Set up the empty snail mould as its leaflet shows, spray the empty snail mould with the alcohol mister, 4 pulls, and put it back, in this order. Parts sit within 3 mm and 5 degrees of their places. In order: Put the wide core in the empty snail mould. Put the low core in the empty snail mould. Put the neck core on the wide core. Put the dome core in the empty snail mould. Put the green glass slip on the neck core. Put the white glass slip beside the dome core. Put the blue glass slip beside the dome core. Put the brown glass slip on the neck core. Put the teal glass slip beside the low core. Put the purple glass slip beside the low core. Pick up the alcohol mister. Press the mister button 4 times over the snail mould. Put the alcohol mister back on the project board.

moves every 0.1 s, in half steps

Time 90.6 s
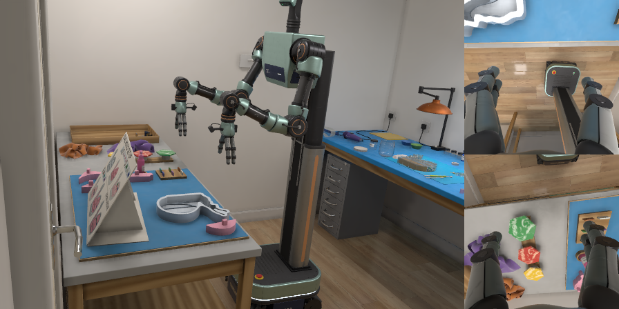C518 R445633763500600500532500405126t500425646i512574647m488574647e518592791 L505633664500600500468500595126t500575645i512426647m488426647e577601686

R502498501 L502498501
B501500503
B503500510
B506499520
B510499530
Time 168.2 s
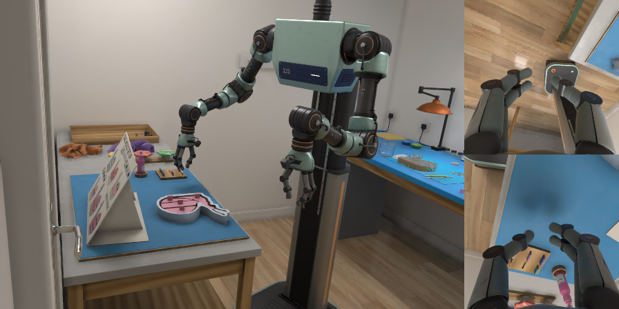C518 R461653680495600494436492423024t500479645i512520647m488520647e517571740 L558622532500600500433500574030t500524646i512477647m488477647e616590580

R482510611499550502500
R483514605498546504500
R485518591498540504500
R491522565499528502500
R494522544500520500500
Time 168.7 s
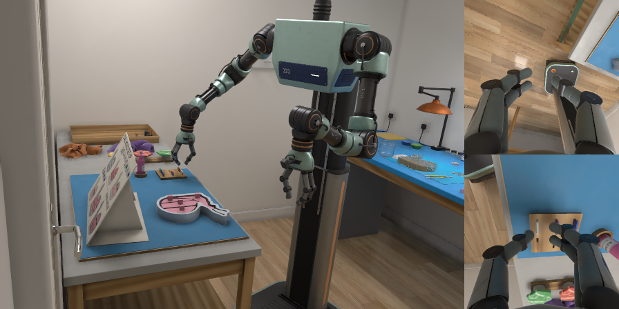C518 R456659708491599496410490457024t500479645i512520647m488520647e512555752 L558622532500600500433500574030t500524646i512477647m488477647e616590580

R499518521500510500500
R502512505
R504506500
hold
hold
R503498499
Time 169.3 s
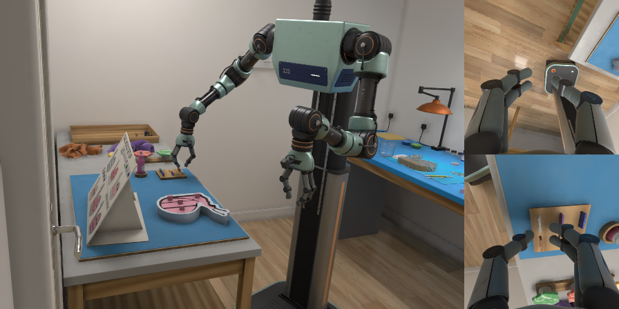C518 R456662711491599496408490461024t500479645i512520647m488520647e513557751 L558622532500600500433500574030t500524646i512477647m488477647e616590580

hold
hold
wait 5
R503504499t500504500i500494500m500495500
R505512498499502502500
R505522498t500504500i500494500m500495500
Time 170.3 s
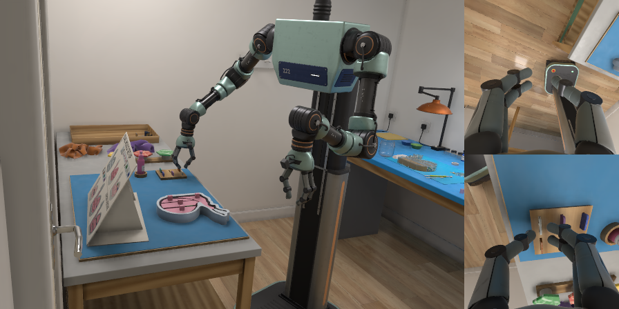C518 R456664711490599496408489462016t500483645i512515647m488516647e514559751 L558622532500600500433500574030t500524646i512477647m488477647e616590580

R504530500499500502500t500504500i500494500m500495500
R503526499499500502500t500504500i500494500m500495500
R503516499t500504501i500494500m500495500
R503506499t500504501i500494500m500495500
Rt500505500i500494500m500495500
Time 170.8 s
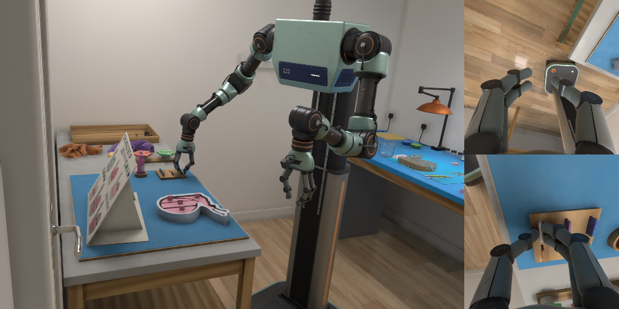C518 R456669710489599496408488462004t500488646i512508647m488510647e517565747 L558622532500600500433500574030t500524646i512477647m488477647e616590580

Rt500506500m500495500
Rt500503498i500497498m500499499
R502494501t500506497i500494497m500496498
R502486501t500510495i500490495m500493496
R502474501t500511495m500492497
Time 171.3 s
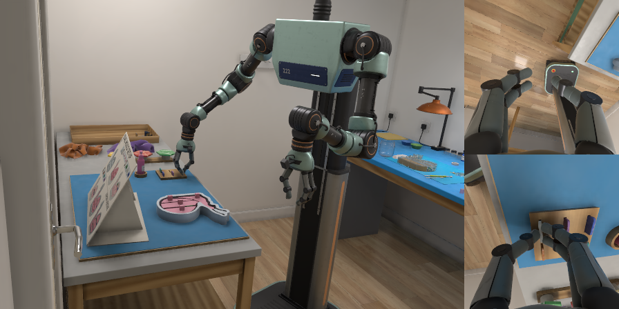C518 R456668710489599496408489462000t500490646i512506647m488508646e517564748 L558622532500600500433500574030t500524646i512477647m488477647e616590580

R503464499t500511495i500490496
R502456492500496500500
R504454482500492500500
R506458461503484499500
R508468437503474499500
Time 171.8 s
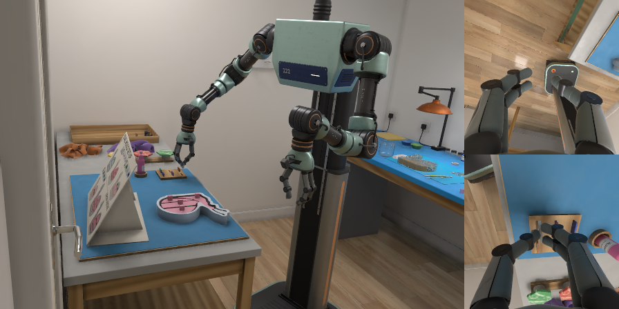C518 R457657704490599496412489454000t500490645i512506647m488507646e512556752 L558622532500600500433500574030t500524646i512477647m488477647e616590580

R511476412503462499500
R513480395505454498500
R511484390505452498500
R513488386504452497500
R513490386503452499500
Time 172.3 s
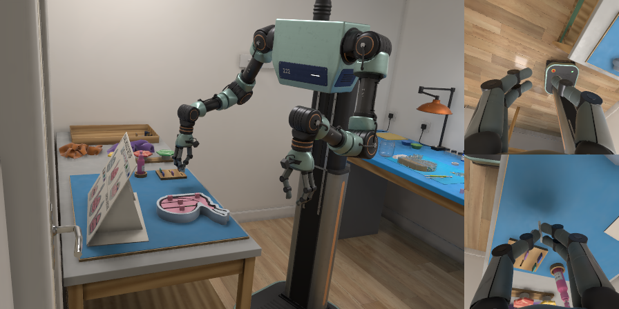C518 R459653679493600496436493424000t500490645i512506647m488507646e518575735 L558622532500600500433500575030t500524646i512477647m488477647e616590580

R514490383503450499500
R514492387504452500500
R513494386503450499500
R513496386504450497500
R512496388503452499500
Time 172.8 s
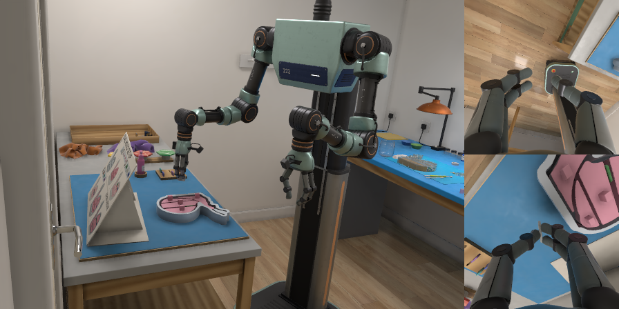C518 R462652644497600497481496402000t500490645i512506647m488508647e523590702 L558622532500600500433500574030t500524646i512477647m488477647e616590580

R513498386501450498500
R513498386501450498500
R512502392501452498500
R513504395501454498500
R510512409498460499500
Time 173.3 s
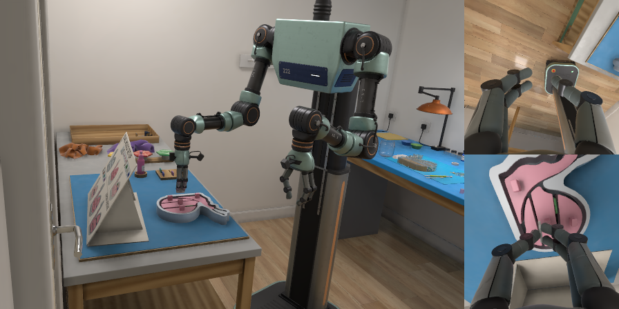C518 R465653614501600497526497403000t500490645i512506647m488508647e523588671 L558622532500600500433500574030t500524646i512477647m488477647e616590580

R508520433498470499500
R507528459500480500500
R503528479500490500500
R502522496
R502514501497500501500
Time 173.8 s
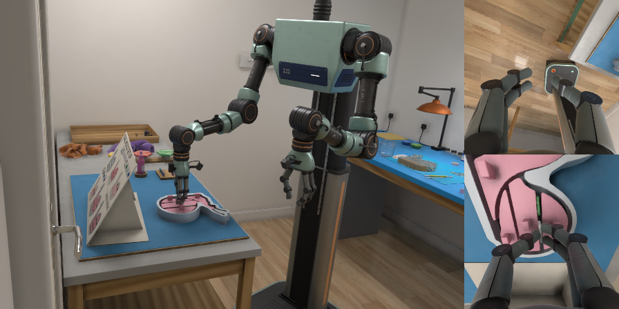C518 R466660605502600498538497408000t500490645i512506647m488508647e520584662 L558622532500600500433500574030t500524646i512477647m488477647e616590580

R501506503
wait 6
R501498503
hold
R501498503
hold
hold
R500502500
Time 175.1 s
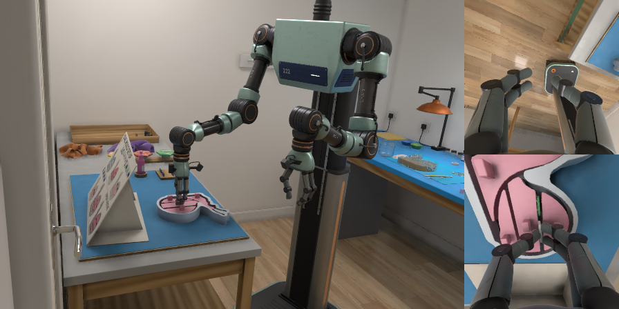C518 R465660606501600497538497408000t500490645i512506647m488508647e520585662 L558622532500600500433500574030t500524646i512477647m488477647e616590580

R500504500
R500504500501502498500
R499504497
hold
hold
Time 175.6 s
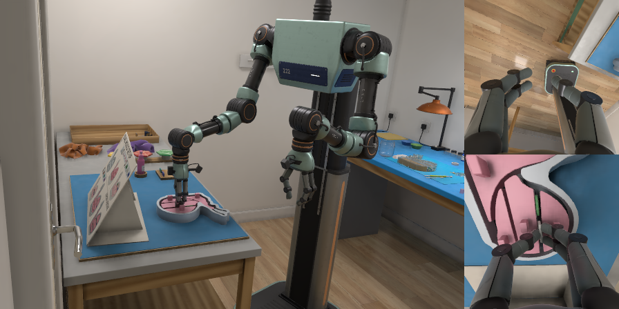C518 R465662605502600497537497407000t500490645i512506647m488508647e519584661 L558622532500600500433500574030t500524646i512477647m488477647e616590580

hold
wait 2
R501500503t500508497i500493497m500494497
R504500502t500503499i500497499m500498499
Rt500499500i500501500m500501500
Rt500498500i500502500m500502500
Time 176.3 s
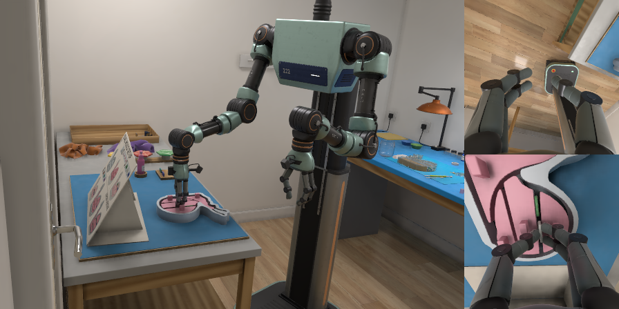C518 R465662605502600497537497407002t500489646i512507647m488508647e519584661 L558622532500600500433500574030t500524646i512477647m488477647e616590580

R501496503t500497500i500503500m500503500
R501492503t500496500i500504500m500504500
R499488502t500490500i500512500m500510500
R499482502t500493499i500511499
R501472503
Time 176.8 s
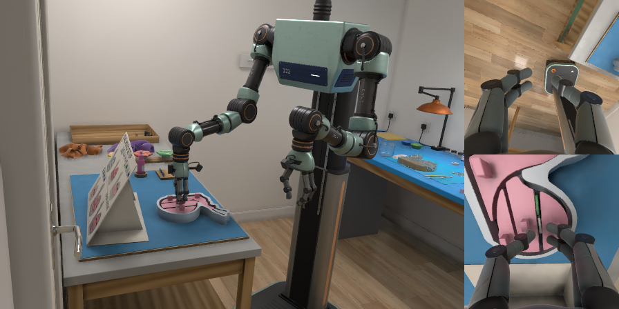C518 R465660605502600497537497407019t500480646i512517647m488517647e519584661 L558622532500600500433500574030t500524646i512477647m488477647e616590580

R501464507500502500500t500499500
R495460524500510500500
R487462545500520500500
R478472574499532502500
R472484595499542502500
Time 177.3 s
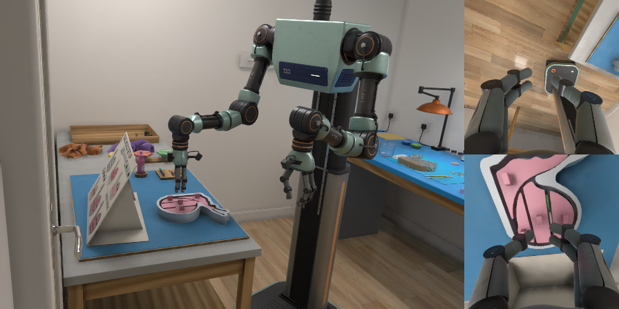C518 R463651614501600497524497403024t500479646i512520646m488520647e521587670 L559622532500600500433500574030t500524646i512477647m488477647e616590580

R466494612499550502500
R463498620499556502500
R463500620499556502500
R463502618499554502500
R463504620499554502500
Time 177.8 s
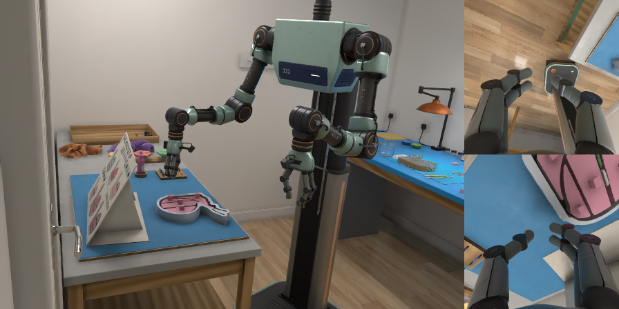C518 R453651646497600496474496404024t500479646i512520646m488520647e516588698 L558622532500600500433500574030t500524646i512477647m488477647e616590580

R463506618497556501500
R463508622496556503500
R463508622496556503500
R463510622496556503500
R465512619496554503500
